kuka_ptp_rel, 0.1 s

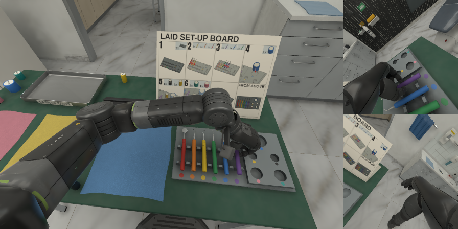R joints 22 102 0 108 95 -69 19, 409 -456 265, 0 0 -100, 100 0 0, 96, tips 15 -12 123, 21 106 124, 4 106 125, -13 107 122, -28 104 102. L joints 67 4 -77 98 67 -66 -1, 327 -180 42, -2 -1 -100, 0 100 -1, 1, tips 15 -35 124, 16 -57 125, 7 -45 63, -10 -43 56, -22 -42 51. Torso joints 283. Base. Head 6 49. Camera 92 4 517, 62 7 -78, 10 -100 -1

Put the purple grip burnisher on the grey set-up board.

L: PTP_REL {A1 -0.26, A2 0.10, A3 -0.29, A4 0.14, A5 -0.64, A6 0.22, A7 0.30}
L: GRIP(0.0)
